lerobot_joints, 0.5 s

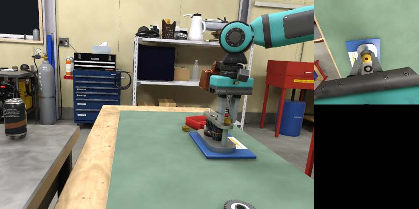R joints 48 2 102 0 76 54, 465 -456 926, 0 0 -100, 98 -22 0, 25. Camera 951 54 1098, -44 -87 -21, -90 44 5
{"j1.pos": 48.4, "j2.pos": 1.7, "j3.pos": 101.6, "j4.pos": -0.2, "j5.pos": 76.4, "j6.pos": 54.1, "grip.pos": 23}

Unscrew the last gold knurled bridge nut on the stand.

{"j1.pos": 48.5, "j2.pos": 1.7, "j3.pos": 101.5, "j4.pos": 0.1, "j5.pos": 76.4, "j6.pos": -20.6, "grip.pos": 0}
